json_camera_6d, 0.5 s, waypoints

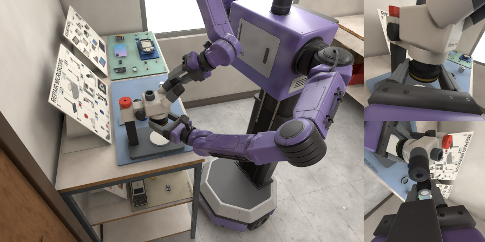R -21 -150 851, -73 30 62, -69 -37 -63, 34. L -88 -8 923, -80 -41 43, 60 -56 58, 71. Base. Camera 1607, 0 -72 -70
{"right": {"position": [-0.021, -0.150, 0.851], "rotation": [-0.035, 0.879, -0.475, -0.687, -0.367, -0.628], "gripper": 0.034}, "left": {"position": [-0.088, -0.008, 0.923], "rotation": [-0.001, -0.717, -0.697, 0.596, -0.560, 0.575], "gripper": 0.071}, "base": [0.000, 0.000, 0.000]}

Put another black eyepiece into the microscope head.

{"right": {"position": [-0.022, -0.148, 0.851], "rotation": [-0.035, 0.878, -0.477, -0.687, -0.368, -0.627], "gripper": 0.030}, "left": {"position": [-0.088, -0.008, 0.923], "rotation": [0.001, -0.721, -0.693, 0.596, -0.556, 0.580], "gripper": 0.061}, "base": [0.000, 0.000, -0.001]}
